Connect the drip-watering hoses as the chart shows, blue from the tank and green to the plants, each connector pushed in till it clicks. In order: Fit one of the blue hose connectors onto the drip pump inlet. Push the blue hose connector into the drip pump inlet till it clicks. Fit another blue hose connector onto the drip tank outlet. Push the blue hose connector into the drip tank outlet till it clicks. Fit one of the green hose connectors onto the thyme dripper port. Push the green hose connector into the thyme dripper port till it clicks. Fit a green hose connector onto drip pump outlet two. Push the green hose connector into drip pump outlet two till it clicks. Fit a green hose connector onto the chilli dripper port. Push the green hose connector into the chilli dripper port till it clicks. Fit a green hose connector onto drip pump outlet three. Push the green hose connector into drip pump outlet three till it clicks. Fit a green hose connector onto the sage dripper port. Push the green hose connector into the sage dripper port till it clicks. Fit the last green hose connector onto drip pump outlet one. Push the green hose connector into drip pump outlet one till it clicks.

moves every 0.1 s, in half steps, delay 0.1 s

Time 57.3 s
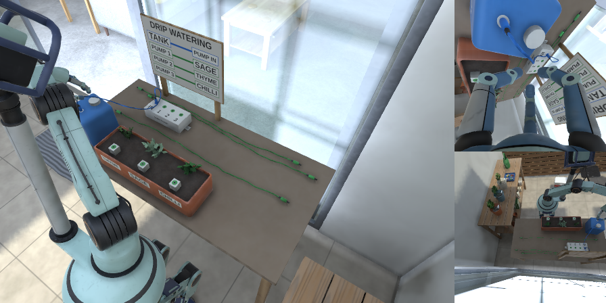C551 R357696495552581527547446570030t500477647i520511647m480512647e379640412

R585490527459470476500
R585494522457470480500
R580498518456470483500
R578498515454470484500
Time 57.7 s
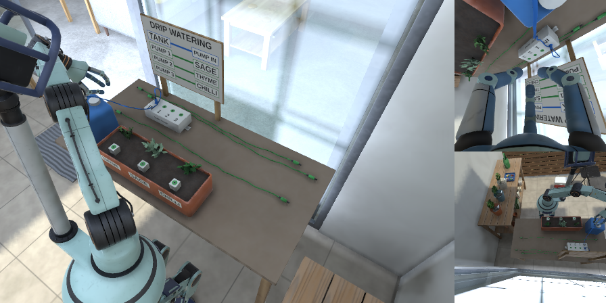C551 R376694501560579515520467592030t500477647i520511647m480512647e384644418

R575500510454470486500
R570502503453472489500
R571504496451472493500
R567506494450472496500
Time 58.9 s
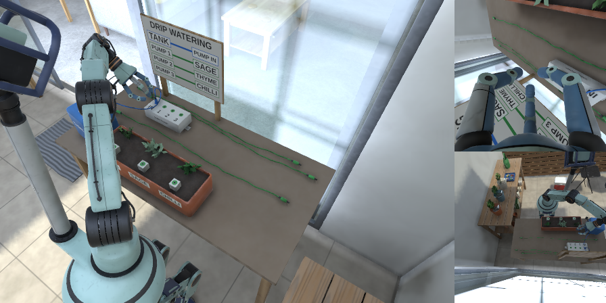C551 R420699492566571474458563565030t500477647i520511647m480512647e403646425

R581528433463480516500
R584532424475486513500
R588534421486494508500
R590536425
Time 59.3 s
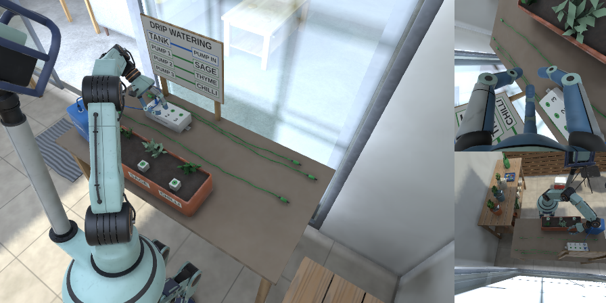C551 R438705477562569464442572538030t500477647i520511647m480512647e414636418

R592534428
R597534429
R600532437
R603532445
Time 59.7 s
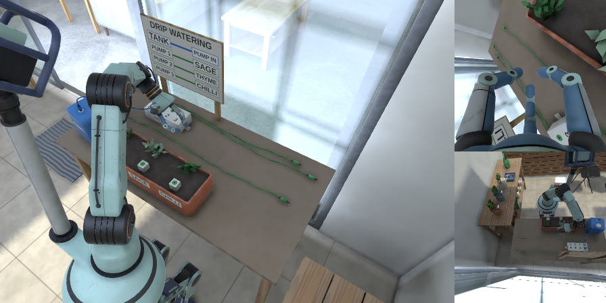C551 R459713460561569463441572536030t500477647i520511647m480512647e424628408

R607532449
R609530455
R611530459
R615532461
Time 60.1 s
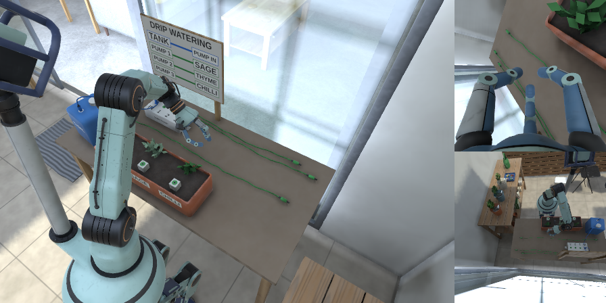C551 R482721449561570462440572536030t500477647i520511647m480512647e432626404

R615534466
R616536470
R615538473
R607538475
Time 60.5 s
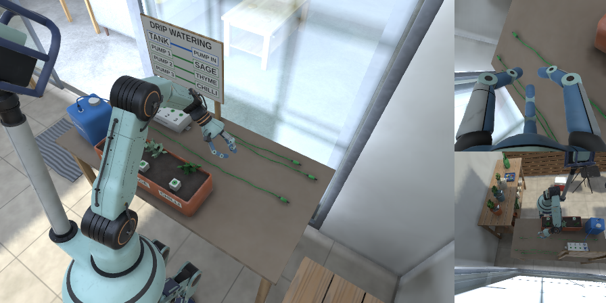C551 R510729440561570462440572536030t500477647i520511647m480512647e446630404

R565524487
R522508498
hold
hold
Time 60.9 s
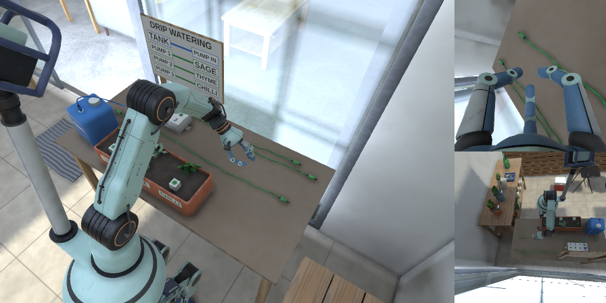C551 R522734437561570462440572536030t500477647i520511647m480512647e450633405

hold
hold
R540522492
R578546482
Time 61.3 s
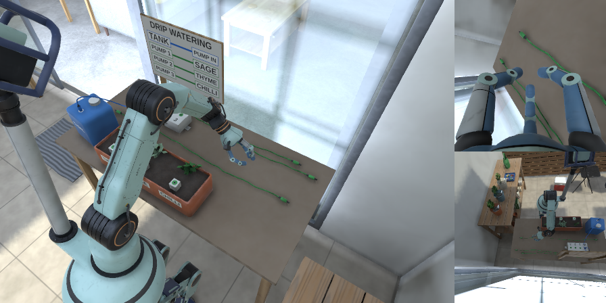C551 R523734437562569463441572536030t500477647i520511647m480512647e450633405

R579554479
R554546485
R530534488
R516524492
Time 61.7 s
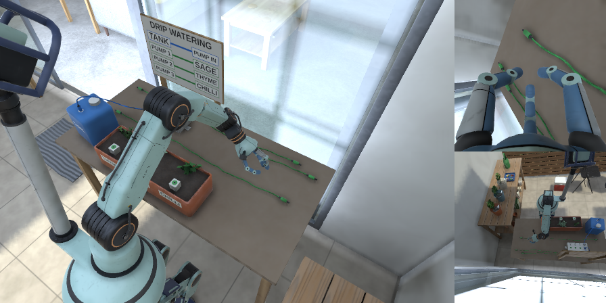C551 R538745433561569462441572536030t500477647i520511647m480512647e460642408

R508512497
hold
hold
R500500500
hold
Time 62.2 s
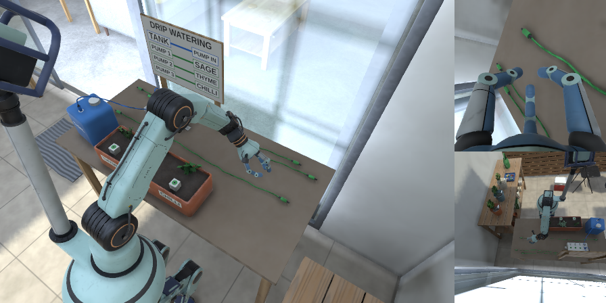C551 R539747433562569463441572536030t500477647i520511647m480512647e461643408

hold
B499498500
B495491500
B489483500
B485476500
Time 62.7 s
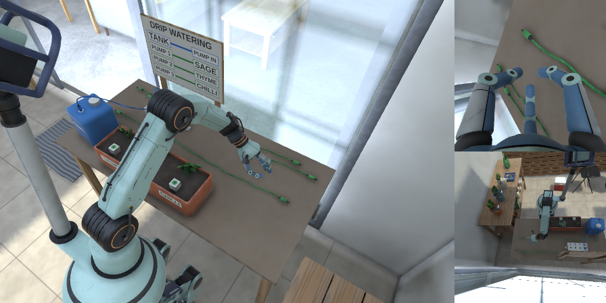C551 R540747431562569462441572536030t500477647i520511647m480512647e462643407

B483472500
B483472500
B485475500
B488481500
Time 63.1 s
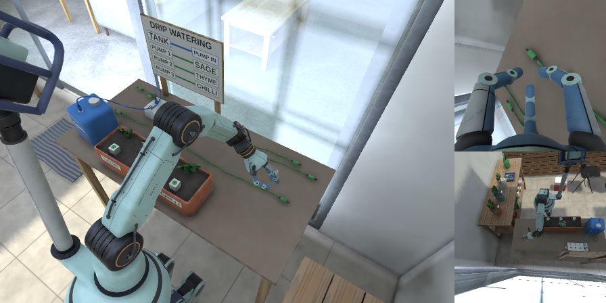C551 R546747417561569463441572536030t500477647i520511647m480512647e467643395

B493489500
hold
hold
hold
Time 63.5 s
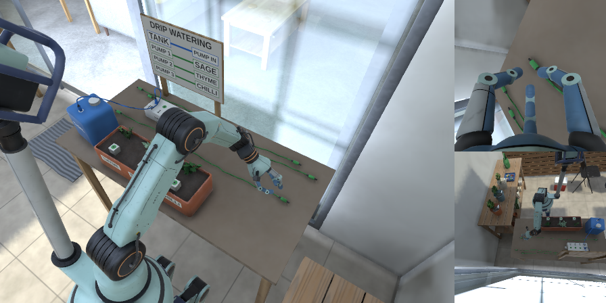C551 R548747413562569463441572536030t500477647i520511647m480512647e470643389

hold
hold
hold
hold
R507508496t500504498i496498498m504498498
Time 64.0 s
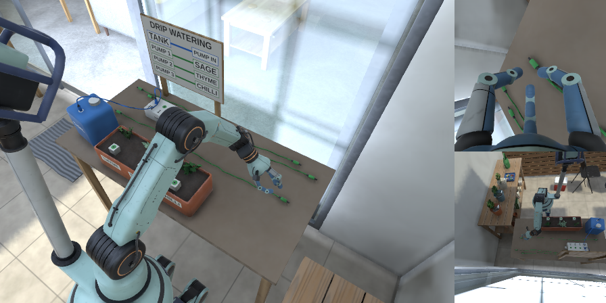C551 R548747413562569463441572536030t500477647i520511647m480512647e470643389

R514514492t500513494i485491492m516491492
R517520489t500506498i493496497m507496497
R518522487t500514494i483490491m517490491
R519524486500498500500t500494503i506504504m494504504
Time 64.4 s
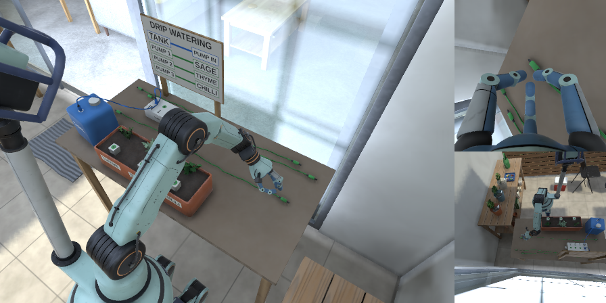C551 R551749412561569463441572536009t500486643i510506642m490506642e472645389

R520526487t500504499i495497498m505497498
R519526488t500491505i510506506m490506506
R515526490
R510522494i508505504
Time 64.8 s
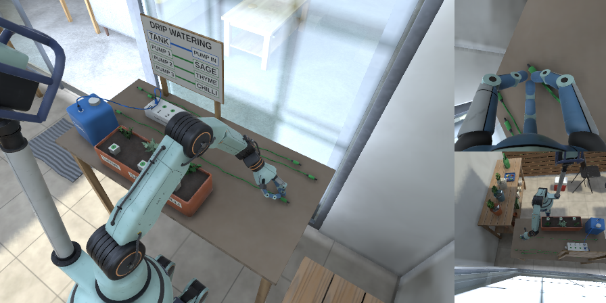C551 R555755409562569463440572536006t500487644i509505642m491505643e476648390

R507518496
R503514498t500499500
R502510499
hold
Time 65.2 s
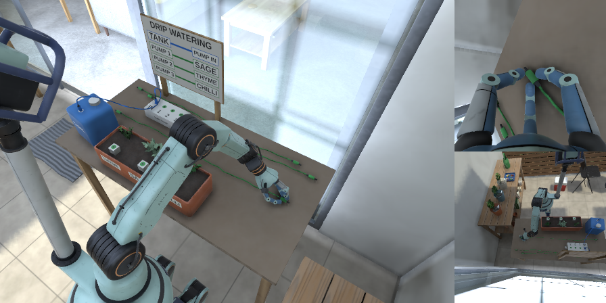C551 R557759408562569463440572535022t500481647i517510646m483509647e478651390

hold
R502504499
R502506499m499502501
Ri501502501
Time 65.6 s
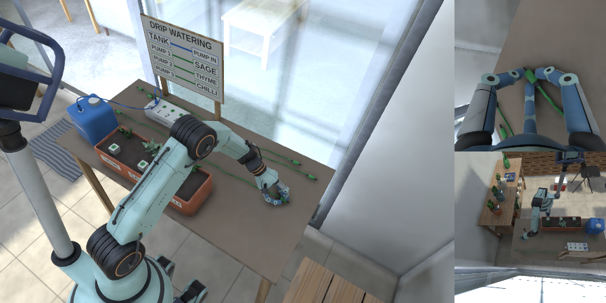C551 R557760408562569463440572536021t500480647i516508646m484508646e478652390

Rm499503501
Ri501503502m499504501
Ri501504502
Rt500504500i491496501m509496501
Ri482491490m517492492
Ri483492490m515493492
R500504500i486496491m512497493
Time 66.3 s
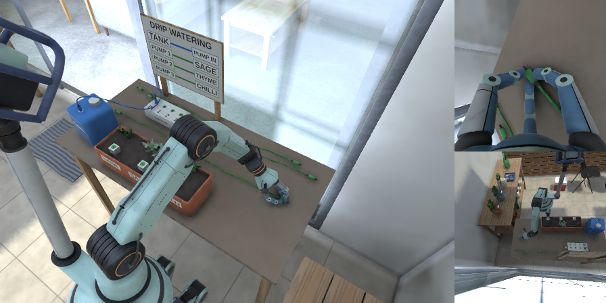C551 R557760408562569463440572536013t500483647i513505647m487505647e478652390

Rt500501500i488501494m511500494
Rt500502500i489502495
Rt500502499
Rt500502499
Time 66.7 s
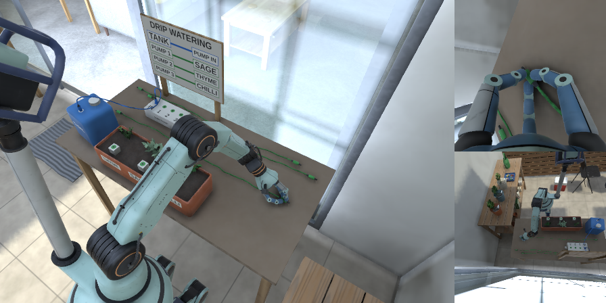C551 R557761408562569463440572536011t500485647i511503644m487504645e478652391

R500500500
hold
hold
Rt500498501i482493489m518493490
Rm518493489
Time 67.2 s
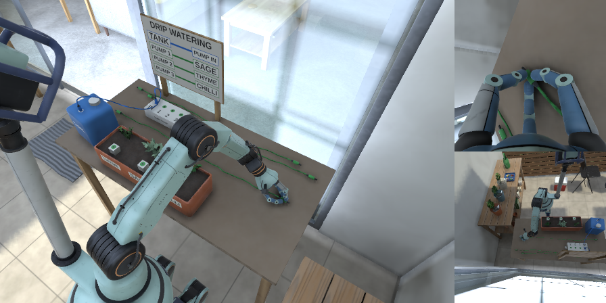C551 R557760408562569463440572536011t500485646i511503644m487505645e478652391

Rt500497501
Ri483497490
Rt500501499m517496490
Rt500503499
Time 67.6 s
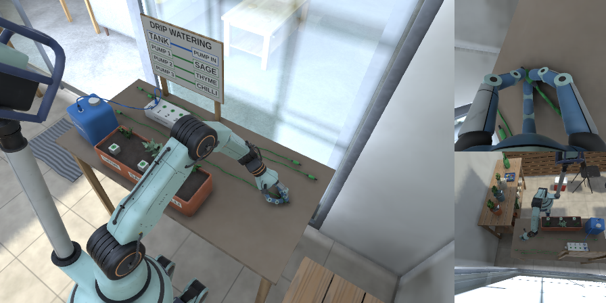C551 R557761408562569463440572536012t500483647i511500643m487502644e478652391

Rt500505498
hold
hold
R500486500
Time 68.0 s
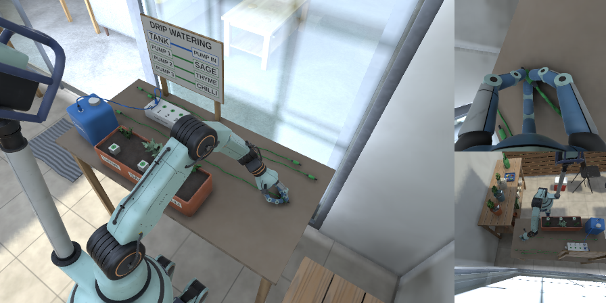C551 R557761408562569463440572535011t500484647i511500643m487502644e478652391

R502470499
R511454495
R522440491
R535418485
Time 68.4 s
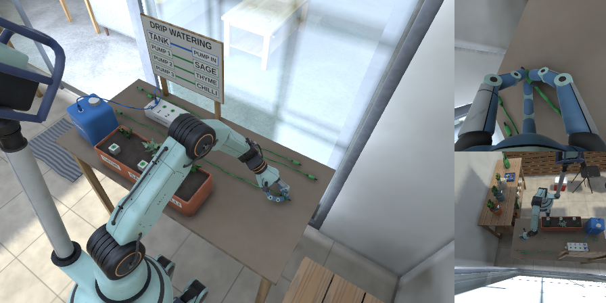C551 R558755407562569463440572535011t500484647i511500643m487502644e477649389

R544400480
R551386475
R554380473
R556378472
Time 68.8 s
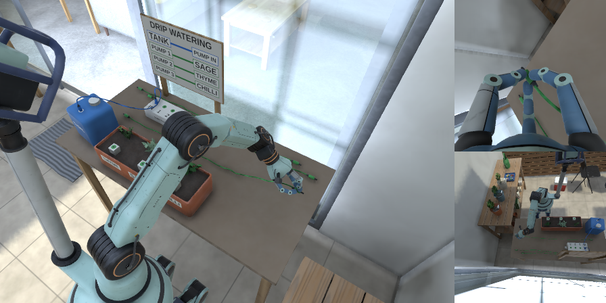C551 R567733403562570463440572536010t500484647i511500643m487502644e475639381

R555378470
R550374471
R543372475503502498500
R529378482512514490500
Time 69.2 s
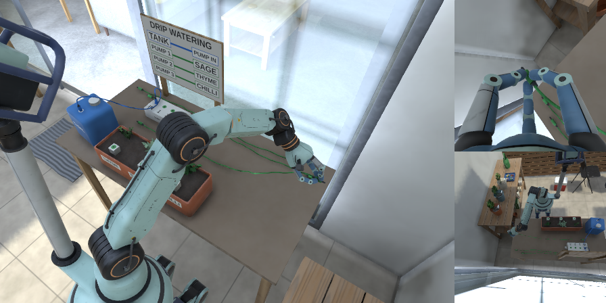C551 R578706397561570463440572536010t500484647i511500643m487502644e474633373

R511388488524526482500
R491408501532534480500
R472432513536536478500
R456454523536536478500
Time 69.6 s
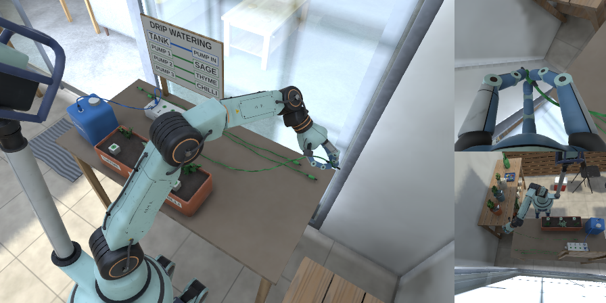C551 R581682394563569464455569556010t500484647i511500643m487503644e471628369

R441472530536536478500
R428488536535536480500
R416502543536536482500
R405516552537536484500
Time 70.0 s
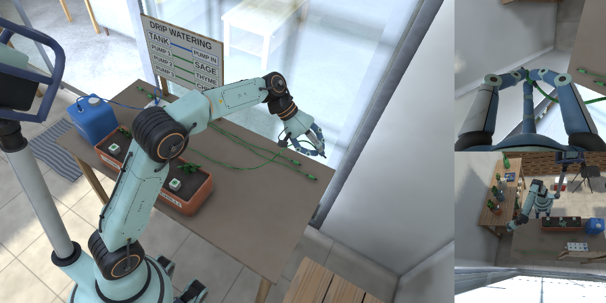C551 R568675400565568466485555582010t500484647i511500643m487503644e462623367

R395526559537536484500
R389534560537536484500
R384540563537536484500
R384542563534534486500
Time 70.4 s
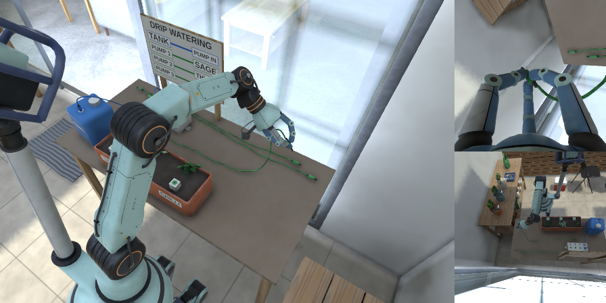C551 R546680413565569468515529594010t500484647i511500643m487503644e452619367

R384542563533532489500
R384542563533532489500
R382542564533532489500
R384540563531532490500
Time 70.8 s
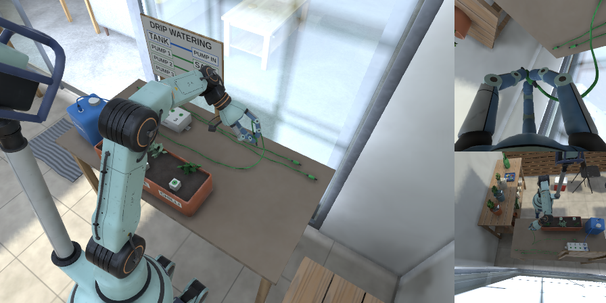C551 R520689426566569470541501591010t500484647i511500643m487503644e446619371

R379540564531532490500
R379536564531532490500
R377532563531532490500
R378526562531532490500
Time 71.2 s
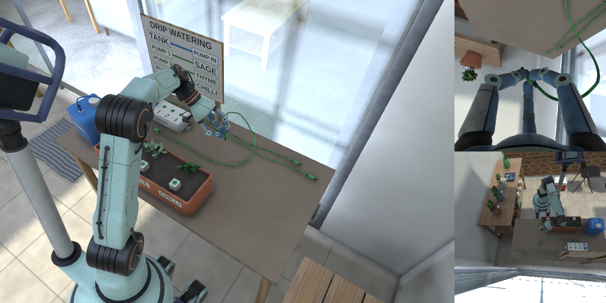C551 R494697440565570471560476576010t500484647i511500643m487503644e440622379

R375524560531532490500
R374520555530532491500
R372518552529532489500
R368516545529532489500
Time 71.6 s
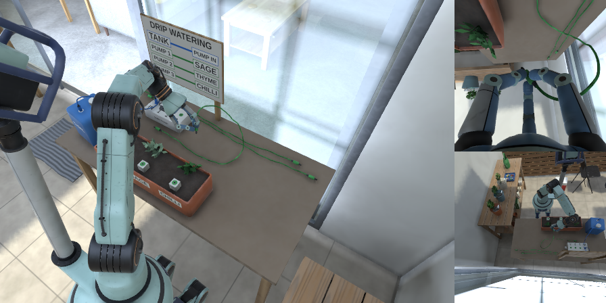C551 R464702454564572472574453548010t500484647i511500643m487503644e429630392

R365514537530532491500
R362510528530532491500
R363508519527530490500
R361510507524528490500
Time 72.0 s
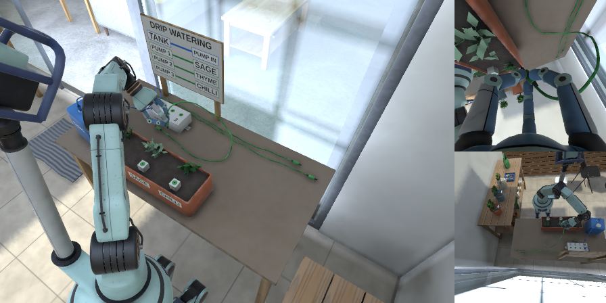C551 R438704461563573473577441522010t500484647i511500643m487503644e419635398

R361510497522526491500
R363510484524526492500
R365514473524526492500
R380522467517520494500
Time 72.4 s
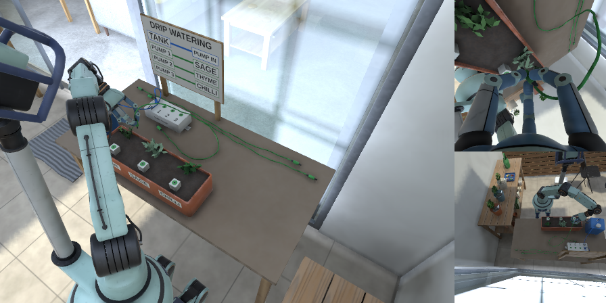C551 R404706460563573474574433491010t500484647i511500643m487503644e400643401

R398532462511514495500
R433544464508508497500
R468546471502504499500
R489528483
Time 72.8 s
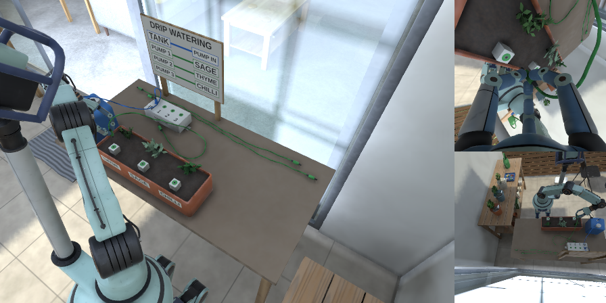C551 R385714452564573474570432479010t500484647i511500643m487503644e392646400

R497512495
R500502500
hold
hold
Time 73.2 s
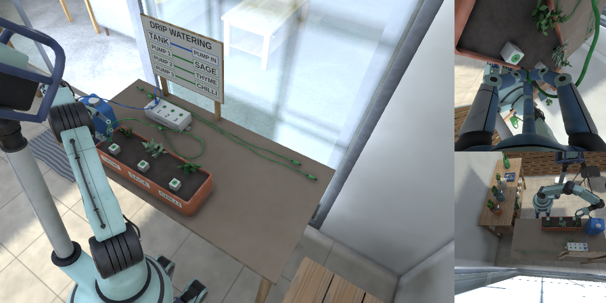C551 R384717451563573473570432479010t500484647i511500643m487503644e392646400

hold
R503506498
R505512497
R505510497
